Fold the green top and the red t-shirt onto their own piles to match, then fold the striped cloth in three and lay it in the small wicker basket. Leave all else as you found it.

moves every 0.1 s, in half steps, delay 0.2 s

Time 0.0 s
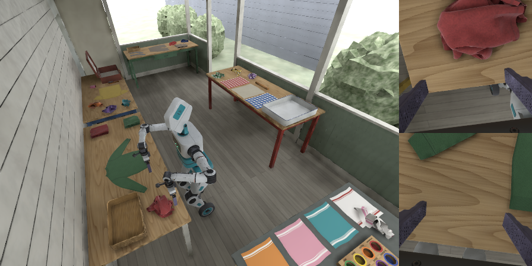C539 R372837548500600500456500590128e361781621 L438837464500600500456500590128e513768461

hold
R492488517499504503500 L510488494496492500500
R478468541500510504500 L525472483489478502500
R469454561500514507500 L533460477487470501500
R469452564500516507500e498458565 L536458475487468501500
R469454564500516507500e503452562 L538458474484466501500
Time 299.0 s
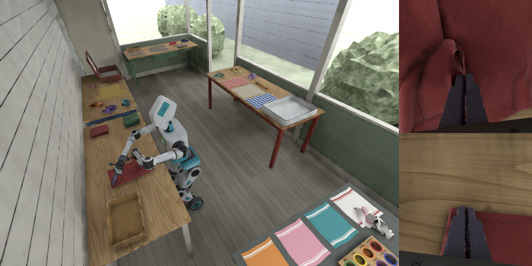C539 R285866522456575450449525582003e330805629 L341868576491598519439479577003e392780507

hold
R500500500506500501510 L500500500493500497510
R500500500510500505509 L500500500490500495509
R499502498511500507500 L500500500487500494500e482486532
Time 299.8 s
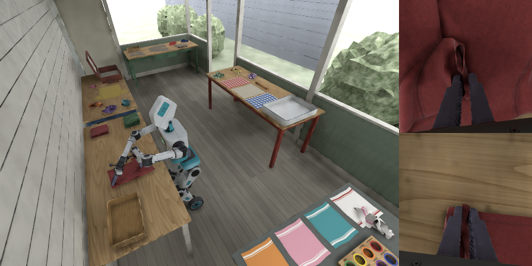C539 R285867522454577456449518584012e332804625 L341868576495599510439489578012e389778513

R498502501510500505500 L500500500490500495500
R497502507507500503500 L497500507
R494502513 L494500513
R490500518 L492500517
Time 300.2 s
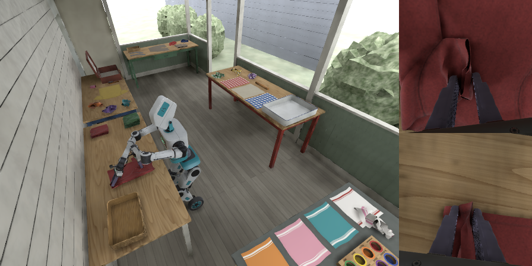C539 R285867522450578463448507585024e334802620 L341868576500600501438499579024e386777520

R492500517 L492502517
R493502516 L492502517
R493502516 L492500517
R491502515 L491500515
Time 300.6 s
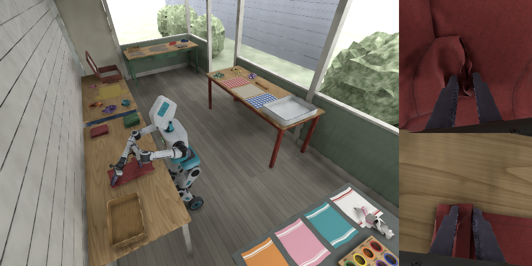C539 R283867526450578463448507585024e332802624 L339868580500600501438499579024e384778524

R491496515500500500503 L493498516500500500503
R496478509 L496478509e498484513
R499456503500500500506 L498458504500500500506
R500446500 L500448500
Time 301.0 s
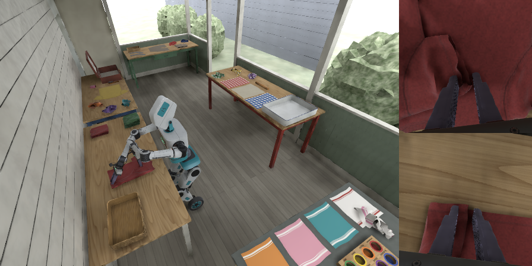C539 R281867529450578463448507585024e331802626 L337868583500600501438499579024e383779526

R500448507502500499500 L502446496
R502450538506502494500 L514446473498502504500
R507454576508504490500 L525446449494506506500
R508456594512506488500 L532444438494508506500e545454447
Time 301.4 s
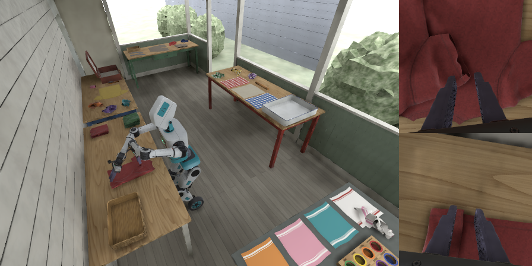C539 R281857530450578463448507585030e329796628 L337858583499600501438499579030e384773526

R507458596512506488503 L532444438494508506503e549458446
R506458595512506488500 L532446438494508506500e553462449
R507460596513506487504 L532446438494508506504
R507458596513506487500 L532444438494508506500
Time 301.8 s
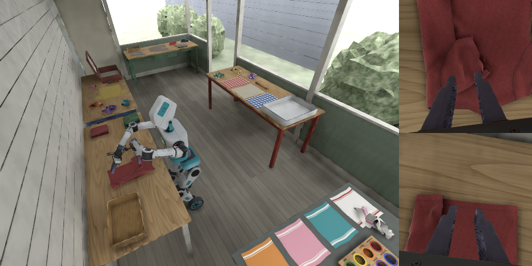C539 R283846550455585472452504588030e324787646 L344844569493600497443499582030e396762512

R512458596513504487500 L526448439494508506500
R527466594512498485500 L501462455495510508500
R545476592511494484500 L471478471494512509500
R553480590511492484500 L456486478494514509500
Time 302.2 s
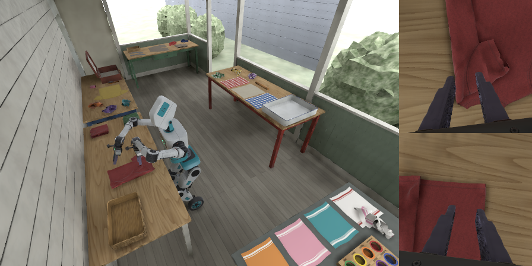C539 R286837571463591480455501589034e324782660 L350833556487599494449499586034e407758503

R553482590513492483500 L455488481495514510500e499496503
R554480589513490483500 L456486478495514510500
R555480590511490484500 L456486478495514510500
R555480590510492482500 L455486481496514509500
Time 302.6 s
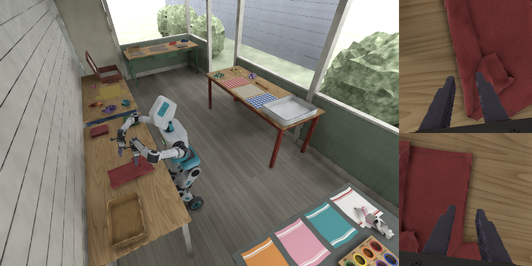C539 R295832588473595485450500587034e325780671 L342830552480598492457499590034e407758503

R555480590512492481500 L455486481496512509500
R555480590513492483500 L454486479496512512500
R550480585511492484500 L460486480495512510500
R532488553507494489500 L476490487497508507500
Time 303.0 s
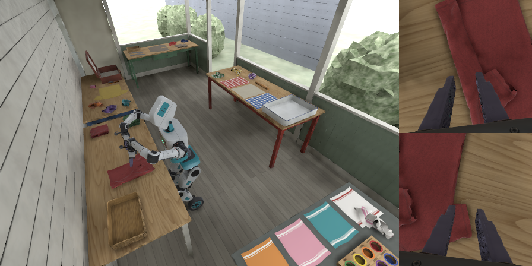C539 R309827609487599491443500582034e330780689 L331826547472595491467499595034e406759502

R512496519
hold
R500500500
hold
